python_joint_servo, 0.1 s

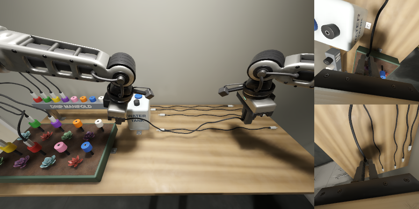R joints 112 62 -111 114 -93 97 -35, 400 -332 137, 1 -29 -96, 99 -10 4, 12. L joints 113 30 -110 115 -85 90 -5, 396 140 139, 13 28 -95, -99 -4 -15, 12. Torso joints 415. Base. Head 0 40. Camera 125 0 438, 77 0 -64, 0 -100 0
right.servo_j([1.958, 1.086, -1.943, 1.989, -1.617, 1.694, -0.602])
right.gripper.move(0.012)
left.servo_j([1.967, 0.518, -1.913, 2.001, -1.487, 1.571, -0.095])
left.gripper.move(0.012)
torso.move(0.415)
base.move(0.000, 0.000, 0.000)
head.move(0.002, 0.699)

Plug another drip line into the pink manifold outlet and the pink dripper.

right.servo_j([2.020, 1.099, -1.896, 1.992, -1.462, 1.654, -0.578])
right.gripper.move(0.000)
left.servo_j([2.001, 0.659, -1.838, 2.042, -1.421, 1.525, -0.141])
left.gripper.move(0.000)
torso.move(0.414)
head.move(0.003, 0.700)
